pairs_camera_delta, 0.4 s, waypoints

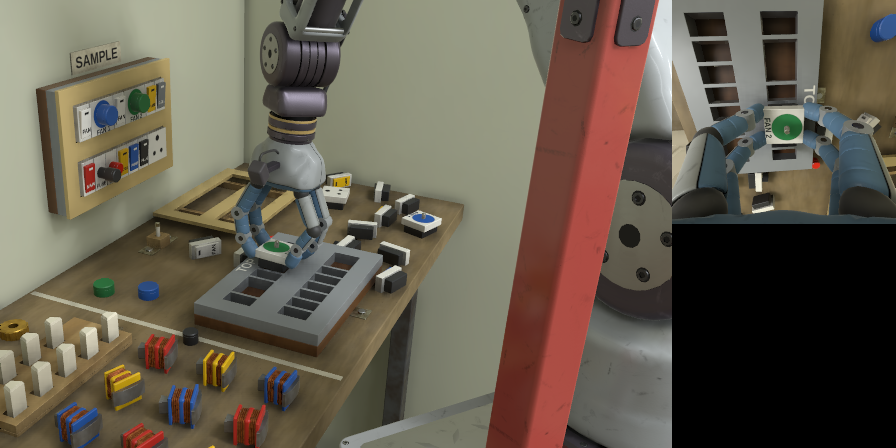R -75 31 995, -13 93 36, -92 -24 30, 39, tips 18 -27 146, 18 27 146, -18 27 146, -18 -27 146. Base. Camera 1265, 5 -91 -40

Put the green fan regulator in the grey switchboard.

position x=+1 y=+2 z=+1 rotation rx=+1.1 ry=+0.8 rz=-1.7 grip=-15 thumb thumb_x=+0 thumb_y=+22 thumb_z=-8 index index_x=+0 index_y=-34 index_z=-14 middle middle_x=+0 middle_y=-34 middle_z=-14 ring ring_x=+0 ring_y=+33 ring_z=-13 | base forward=+0 left=+0 turn_left=+0.0
